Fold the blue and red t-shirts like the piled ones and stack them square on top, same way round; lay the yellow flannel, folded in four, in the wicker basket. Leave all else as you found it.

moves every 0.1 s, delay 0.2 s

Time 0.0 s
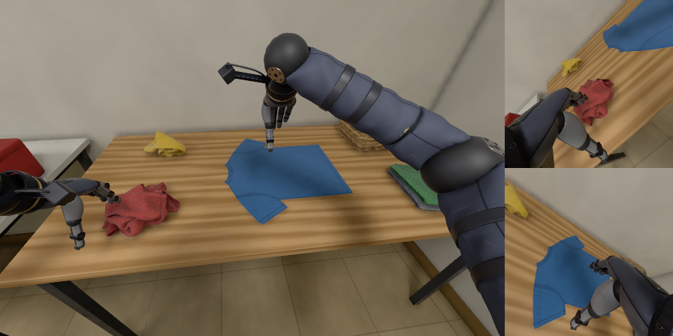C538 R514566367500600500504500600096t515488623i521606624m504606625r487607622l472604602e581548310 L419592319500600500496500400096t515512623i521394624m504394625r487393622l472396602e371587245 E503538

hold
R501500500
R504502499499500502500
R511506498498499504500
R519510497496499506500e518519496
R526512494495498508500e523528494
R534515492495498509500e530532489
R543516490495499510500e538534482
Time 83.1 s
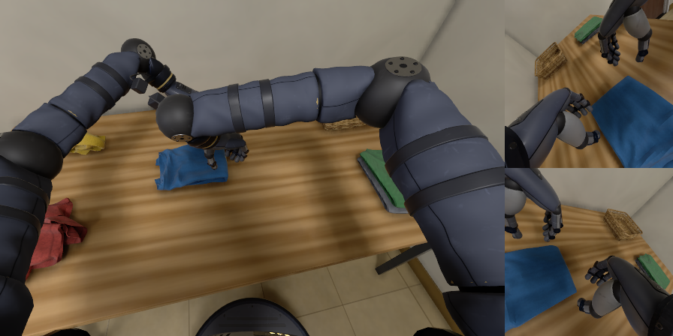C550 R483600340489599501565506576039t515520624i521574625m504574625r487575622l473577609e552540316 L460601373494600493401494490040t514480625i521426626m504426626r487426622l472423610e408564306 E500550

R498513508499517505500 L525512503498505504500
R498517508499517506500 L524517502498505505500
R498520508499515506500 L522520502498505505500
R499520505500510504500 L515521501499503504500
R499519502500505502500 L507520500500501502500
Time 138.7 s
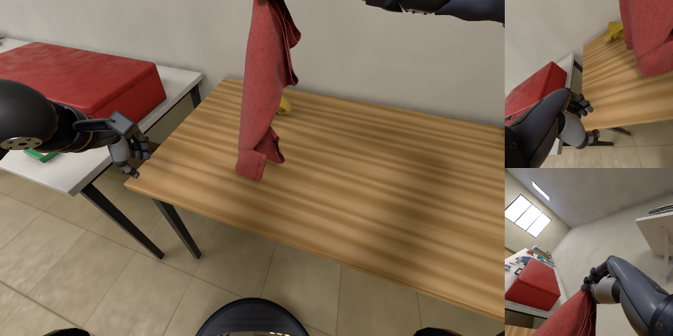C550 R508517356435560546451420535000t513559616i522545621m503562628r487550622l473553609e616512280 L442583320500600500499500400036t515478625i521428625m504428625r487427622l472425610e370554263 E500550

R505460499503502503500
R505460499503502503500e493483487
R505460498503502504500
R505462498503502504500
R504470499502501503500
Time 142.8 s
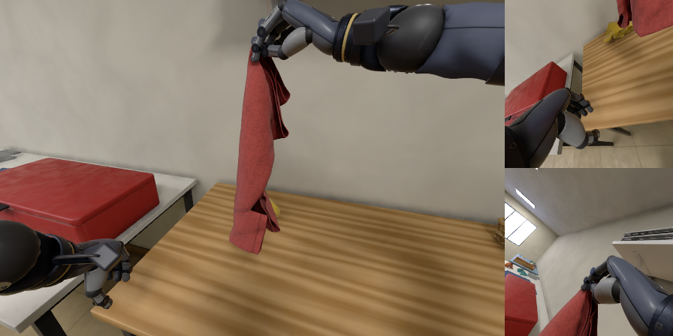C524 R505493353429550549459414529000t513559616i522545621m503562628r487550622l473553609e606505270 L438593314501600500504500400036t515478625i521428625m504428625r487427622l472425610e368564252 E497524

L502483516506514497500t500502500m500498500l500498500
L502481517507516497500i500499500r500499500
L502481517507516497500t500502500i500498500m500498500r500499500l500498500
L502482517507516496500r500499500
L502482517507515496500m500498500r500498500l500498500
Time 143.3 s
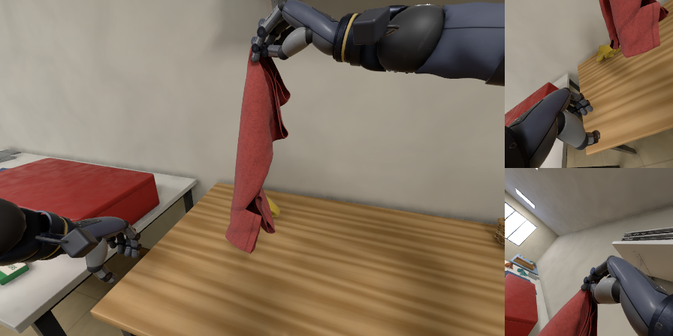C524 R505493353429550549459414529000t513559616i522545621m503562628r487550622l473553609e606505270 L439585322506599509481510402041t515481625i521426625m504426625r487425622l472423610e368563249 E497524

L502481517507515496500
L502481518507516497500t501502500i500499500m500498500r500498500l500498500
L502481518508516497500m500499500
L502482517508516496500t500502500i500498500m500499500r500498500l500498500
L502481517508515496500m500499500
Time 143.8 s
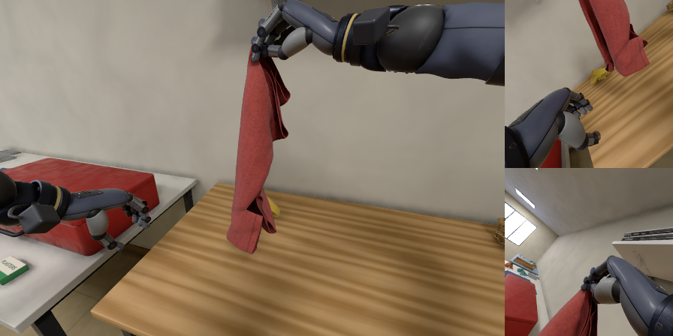C524 R505493353429550549459414529000t513559616i522545621m503562628r487550622l473553609e606505270 L440574332516597519454524414045t515483624i521424625m504423625r487423622l472421610e368564250 E497524

L502481518507515497500t500502500i500498500m500498500r500498500
L502482518507515497500
L502483517507515497500l500499499
L501486514505512497500i500499500
L501490509504508498500l500499500
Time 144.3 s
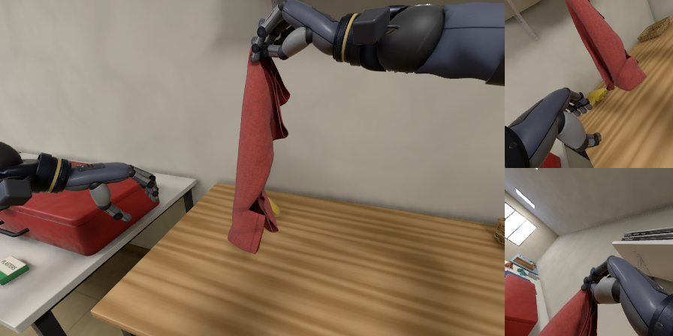C524 R505493353429550549459414529000t513560616i522545621m503562628r487550622l473553609e606505270 L441564342528592525435538435049t515485624i521422625m504421625r487421622l472419610e370565257 E497524

L501495504502504499500
Le500496501
hold
hold
hold
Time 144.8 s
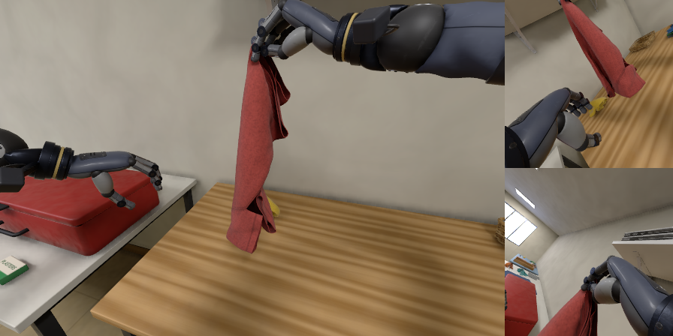C524 R505493353429550549459414529000t513560616i522545621m503562628r487550622l473553609e606504270 L442560345533591526429542444050t515485624i521421625m504421625r487420622l472418609e372565262 E497524

hold
L500500500
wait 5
R501500501500503500500 L501499501500498497500
R501500502499507499500 L502498501499496493500
R501499502499511498500 L503498501499494489500
R501499503498514498500 L504497501499493486500
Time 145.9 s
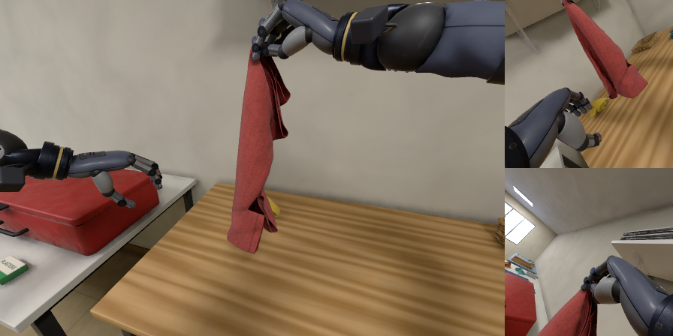C524 R505493354431550551460414531000t513560616i522545621m503562628r487550622l473553609e606504270 L442560346536590527432544442050t515485624i521421625m504421625r487420622l472418609e372565261 E497524

R501500504498515498500 L505497501499492485500
R502501504498515498500e490487490 L506497501499492485500
R503501505498515498500e491490493 L507498501499492485500
R503501505498515498500e490492496 L508498501498493485500
R502500505499515499500e489493498 L508498501498493486500
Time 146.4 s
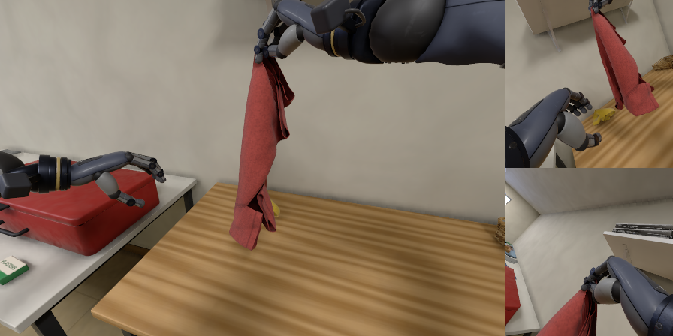C524 R507494356447555565466416543000t513559616i522545621m503562628r487550622l473553609e602498264 L446558347554578531454558433050t515485624i521421625m504421625r487420622l472418609e370568256 E497524

R502500505499515499500e489494501 L508498501499492486500
R502501505498514498500e489496504 L509498500499492486500
R502501505497514499500m502482491e489497506 L510497500499492486500
R502501505498514499500e488497507 L510497500499493486500
R502500506498514499500e487497509 L510497499499493486500
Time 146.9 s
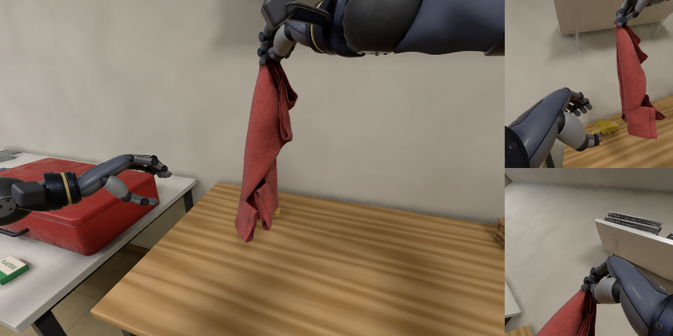C524 R509494360468558574477419554000t513559616i522545621m503562628r487550622l473553609e596495264 L451557347568563538480565427050t515485624i521421625m504421625r487420622l472418609e368568251 E497524

R502501506498514499500e486498510 L511498499498493486500
R502501505498514499500e486499511 L512498499499494486500
R502501506498513499500e485499512 L513498499499494486500
R502501506497513500500e484500513 L512497500499493486500
R502501506497513500500e484501514 L511496500499493487500
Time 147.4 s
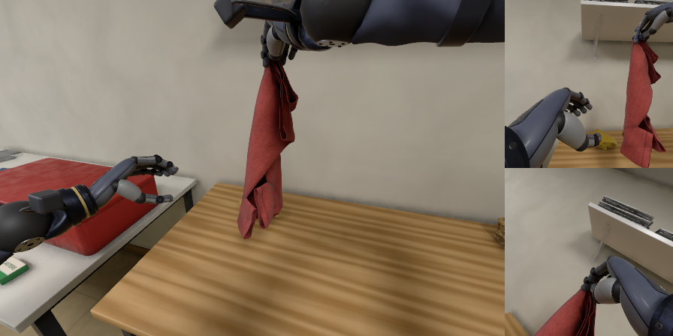C524 R511495363489562578491421561000t513559616i522545621m503563628r487550622l473553609e589494268 L457555347576545546506566425050t515485624i521421625m504421625r487420622l472418609e369571251 E497524

R502501506498513500500e483502514 L512497500499493487500
R502501506498513500500e482502514 L513497499500493486500
R502501507498513500500 L514497498500493486500
R503501507498513500500 L515497498499493487500
R503501506498513500500 L516497498499494487500
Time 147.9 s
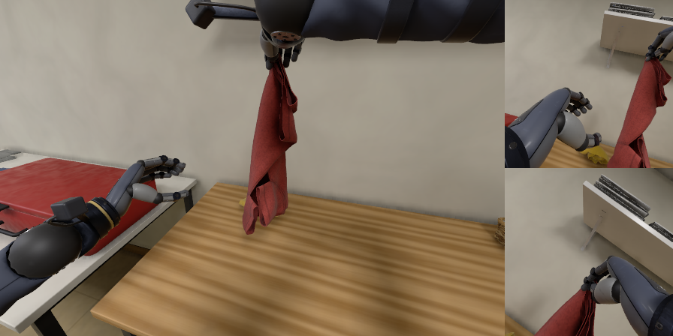C524 R513496366507566575507425565000t513559616i522545621m504563628r487550622l473553609e580494276 L464553347579526556532560427050t515485624i521421625m504421625r487420622l472418609e376590259 E497524

R503501506498514500500e476501509 L516497497499494486500
R502501507498514500500e476505513 L517497497499493486500
R502502508498514500500e475505512 L518497497499492486500
R503502507499514501500 L519497497498493486500
R503501506499515501500 L520497495498493486500
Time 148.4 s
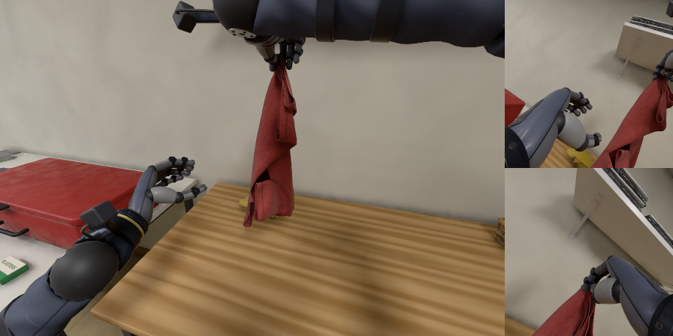C524 R515497370525569568523428565000t513559616i522545621m504563628r487550622l473553609e568494280 L472550347575507565555548431050t515485624i521421625m504421625r487420622l472418609e393610269 E497524

R503500506499515501500 L521497495499493486500
R502501507498515501500 L521497496499492485500
R502502508499515501500 L521497496498492485500
R503502508499515501500e471515514 L522497495498493485500e549508509
R503501507499515501500e471520517 L522496495499493486500e540499511
